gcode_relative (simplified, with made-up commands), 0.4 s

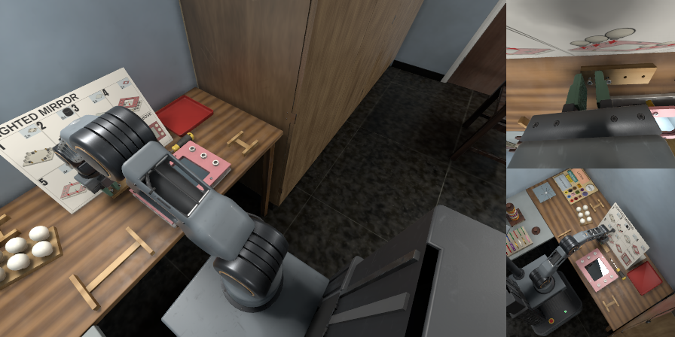R 605 48 813, 0 1 -100, 9 -100 -1, 17. Base. Head -55 53. Camera -17 106 1454, 35 -50 -80, -82 -57 0

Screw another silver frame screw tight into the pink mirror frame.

G91 G1 X0.1 Y0.1 Z-0.9 A0.0 B0.0 C0.0 S0.5
